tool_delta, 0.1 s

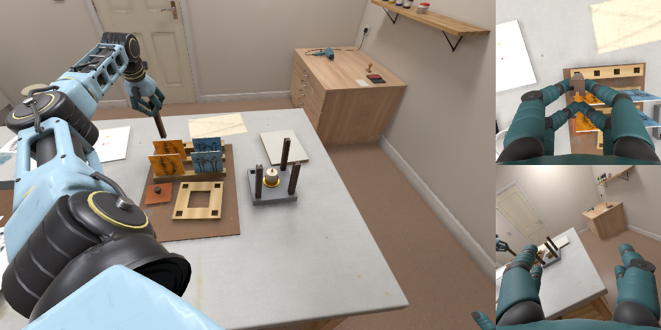R 383 376 64, 2 16 99, 90 43 -9, 112, tips 19 -66 131, 19 66 131, -19 66 131, -19 -66 131. L -323 406 676, -1 97 26, 100 0 3, 11, tips 19 13 130, 19 -15 131, -19 -4 128, -19 6 128. Base. Head 45 45. Camera 622, 0 70 71, 100 0 0

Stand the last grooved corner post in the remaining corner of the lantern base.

R500500500500500500500 L507515444494499530489t500477488i500534479m500525483r500476484 B500500500 E500500
